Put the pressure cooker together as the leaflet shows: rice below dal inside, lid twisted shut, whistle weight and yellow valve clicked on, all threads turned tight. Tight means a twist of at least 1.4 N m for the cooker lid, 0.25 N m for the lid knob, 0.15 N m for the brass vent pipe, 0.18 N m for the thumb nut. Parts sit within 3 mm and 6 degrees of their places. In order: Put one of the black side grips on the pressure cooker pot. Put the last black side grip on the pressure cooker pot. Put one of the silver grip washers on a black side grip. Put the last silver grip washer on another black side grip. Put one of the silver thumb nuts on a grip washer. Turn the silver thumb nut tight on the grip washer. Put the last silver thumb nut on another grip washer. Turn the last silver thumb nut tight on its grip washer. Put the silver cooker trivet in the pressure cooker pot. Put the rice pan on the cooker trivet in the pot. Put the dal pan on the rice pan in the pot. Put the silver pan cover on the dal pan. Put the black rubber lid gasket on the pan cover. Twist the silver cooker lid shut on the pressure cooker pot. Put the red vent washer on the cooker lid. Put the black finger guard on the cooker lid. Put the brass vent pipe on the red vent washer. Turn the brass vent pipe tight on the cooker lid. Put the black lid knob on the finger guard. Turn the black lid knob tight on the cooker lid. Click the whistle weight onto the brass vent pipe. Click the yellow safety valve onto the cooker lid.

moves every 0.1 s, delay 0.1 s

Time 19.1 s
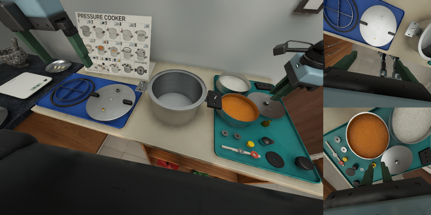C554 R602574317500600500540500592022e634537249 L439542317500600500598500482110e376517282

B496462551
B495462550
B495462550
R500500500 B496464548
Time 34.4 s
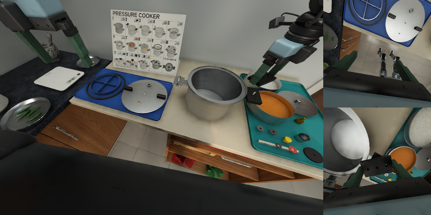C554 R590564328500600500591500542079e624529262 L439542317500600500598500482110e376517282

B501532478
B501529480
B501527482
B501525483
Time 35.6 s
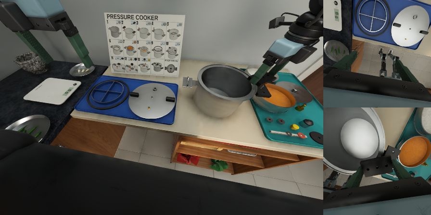C554 R590564328500600500591500542079e624529262 L439542317500600500598500482110e376517282

hold
R500499500
R498495500500499500500
R494491501500497500500
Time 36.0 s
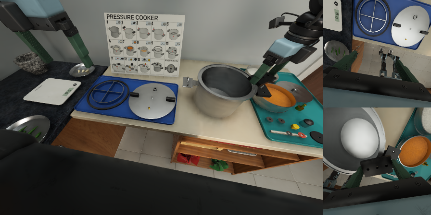C554 R590564328500600500591500542079e624529262 L439542317500600500598500482110e376517282

R484493504500492500500
R473499508500486500500
R459503512500479500500
R448505514500473500500
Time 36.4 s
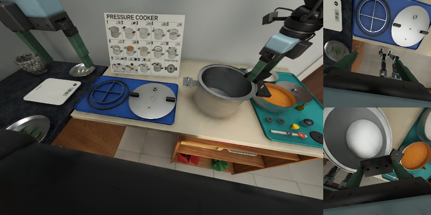C554 R584562330500600500585500553079e620528266 L439542317500600500598500482110e376517282

R442506515500470500500
R441506516500469500500
R442505516501470500500
R445505515501471500500
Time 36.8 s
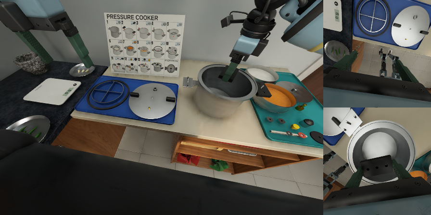C554 R560564336500600499555501583079e606529278 L439542317500600500598500482110e376517282

R455504512500476500500
R465504509500482500500
R478503505500489500500
R488503503500493500500
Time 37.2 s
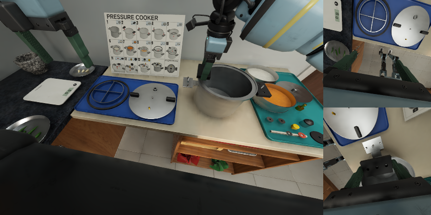C554 R540566342500600500523500597079e590529286 L439542317500600500598500482110e376517282

R495501502
R498501501501499500500
hold
R500500500500500500500
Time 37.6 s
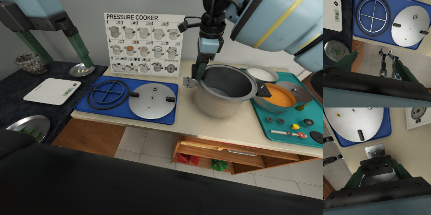C554 R537567343500600500516500599079e587529287 L439542317500600500598500482110e376517282

hold
hold
hold
R494504501
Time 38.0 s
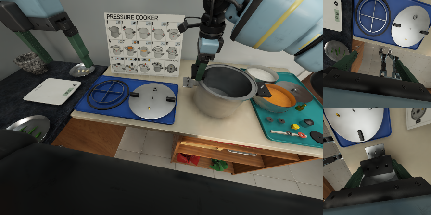C554 R537567343500600500516500599079e587529287 L439542317500600500598500482110e376517282

R487509503500499500500
R483512503
R484513503500499500500
R491512502
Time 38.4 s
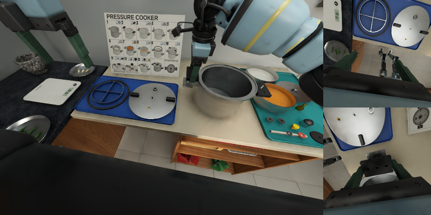C554 R531571344500600500515500599079e584530288 L439542317500600500598500482110e376517282

R497510501
R500506500
R500503500
R500501500
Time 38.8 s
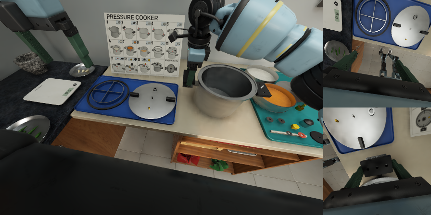C554 R530574344500600500515500599079e582533289 L439542317500600500598500482110e376517282

hold
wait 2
R500504500
R500508500
R500509500
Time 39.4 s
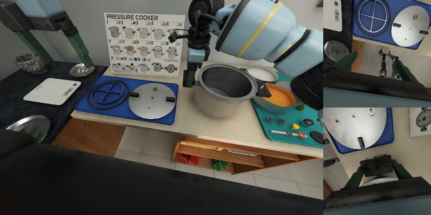C554 R530575344500600500515500599079e582533289 L439542317500600500598500482110e376517282

R500506500
R500503500
hold
R499500500
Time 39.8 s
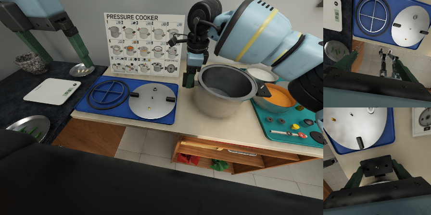C554 R530578344500600500515500599079e583535289 L439542317500600500598500482110e376517282

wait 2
R500500500
hold
R500503499
R500505499
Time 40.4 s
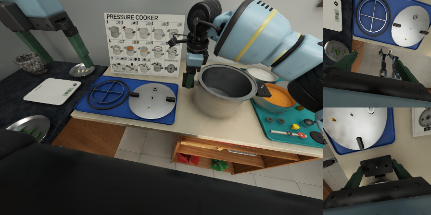C554 R530578344500600500515500599079e582535289 L439542317500600500598500482110e376517282

R500504500
R500502500
hold
hold
R500501500500500500511
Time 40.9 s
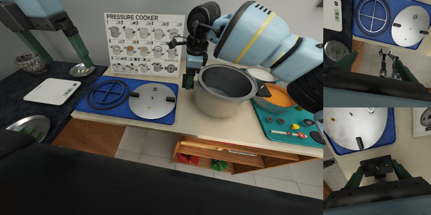C554 R530580344500600500515500599079e583536289 L439542317500600500598500482110e376517282

hold
hold
hold
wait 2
R500493500
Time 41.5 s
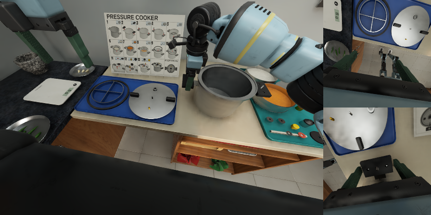C554 R530580344500600500515500599090e583536289 L439542317500600500598500482110e376517282

R500484500
R500473500
R501469499500500500460
R508476496500500500460
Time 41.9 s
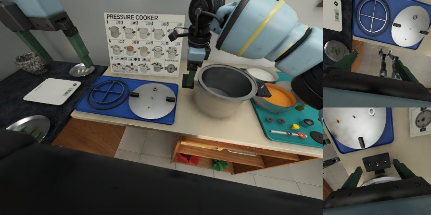C554 R530572344500600500515500599090e582532289 L439542317500600500598500482110e376517282

R516486492500500500460
R530494486500500500460e532495488
R542498479500500500466
R551500474
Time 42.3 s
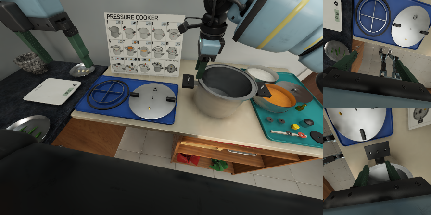C554 R539566340500600500515500599040e589529286 L439542317500600500598500482110e376517282

R555501471
R556500471
R557500471
R557500471499501499500
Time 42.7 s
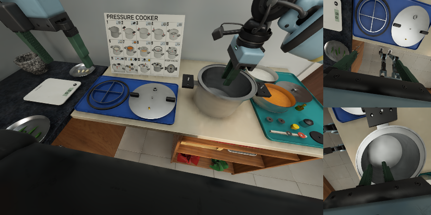C554 R562567328500600501515499599028e611531275 L439542317500600500598500482110e376517282

R556500472
R556500472
R557502471e532504455
R555508472e528505454
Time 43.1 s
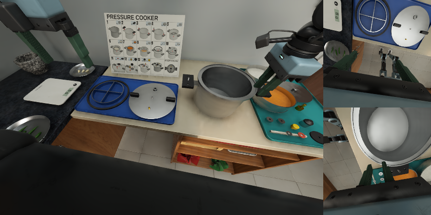C554 R587567315500600500515500599028e628533258 L439542317500600500598500482110e376517282

R554515473
R551524474
R547533476
R544537478500501500500
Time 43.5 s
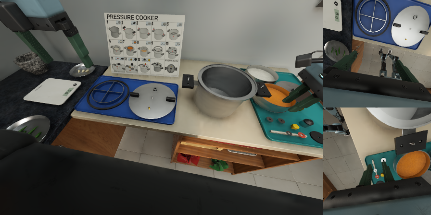C554 R609575304500600500516500599028e639537238 L439542317500600500598500482110e376517282

R541538480
R533533483
R525525487
R516515492
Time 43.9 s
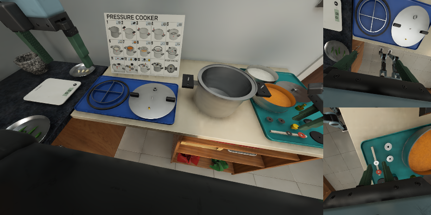C554 R625590296499600500516500599028e643542222 L439542317500600500598500482110e376517282

R509508496
R504504498
R502502499
hold
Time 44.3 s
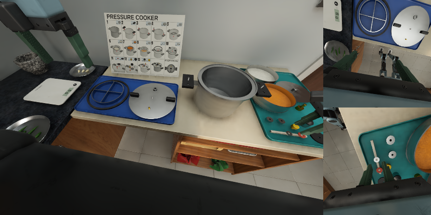C554 R629593294500600500517500599028e644543218 L439542317500600500598500482110e376517282

hold
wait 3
R499506500
R498513500
R498519500
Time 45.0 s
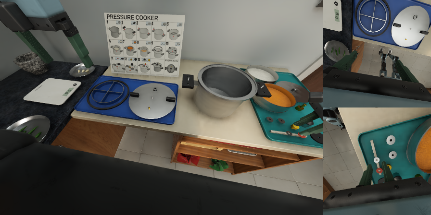C554 R629595294500600500517500599028e644543218 L439542317500600500598500482110e376517282

R498521500
R499517500
R499511499
R500506500
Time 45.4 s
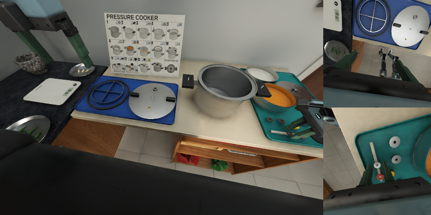C554 R628602294500600500517500599028e644545218 L439542317500600500598500482110e376517282

R500503500
hold
hold
R500500500500500499472
hold
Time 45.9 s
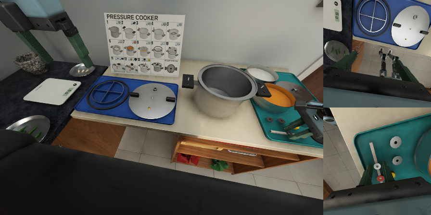C554 R628603294500600500517500599028e644545218 L439542317500600500598500482110e376517282

hold
hold
hold
hold
